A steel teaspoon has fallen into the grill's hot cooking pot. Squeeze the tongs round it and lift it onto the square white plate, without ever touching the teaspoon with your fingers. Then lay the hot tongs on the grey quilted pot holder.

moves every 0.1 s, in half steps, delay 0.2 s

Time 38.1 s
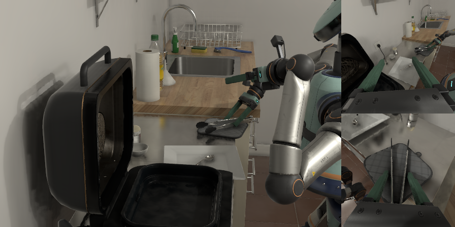C519 R562680729434565462450500587056e665610737 L549593586452536580587507549080e566634506

R503484501
R506466504500500500524
R515446508501500497500
R523432513503500495500e534484480
R536426520504500492500e536478475
R545428527505500490500e534474474
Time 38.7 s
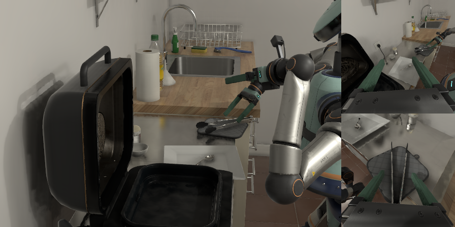C519 R564674730434565463450500587080e668608736 L549593586452536580587507549080e566634506

R550430530506500487500e530474475
R547436528506500487500
R537450522505500490500
R526468515
R513484508501500497500
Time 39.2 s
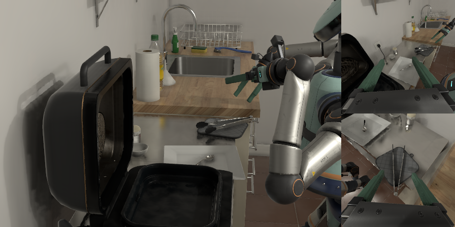C519 R576654737441573466450500587080e677601729 L549593586452536580587507549080e566634506

hold
hold
hold
hold
hold
